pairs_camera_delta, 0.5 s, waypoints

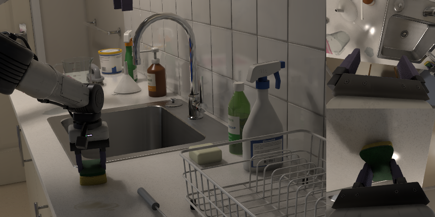R -179 141 1358, 6 96 27, -98 10 -15, 45. L -143 -365 1939, 6 96 27, 34 23 -91, 94. Base. Camera 1432, -6 -96 -27

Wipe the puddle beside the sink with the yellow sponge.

R: position x=-17 y=-64 z=+77 rotation rx=-0.1 ry=-2.4 rz=-0.7 grip=-2 | L: position x=+0 y=+0 z=+0
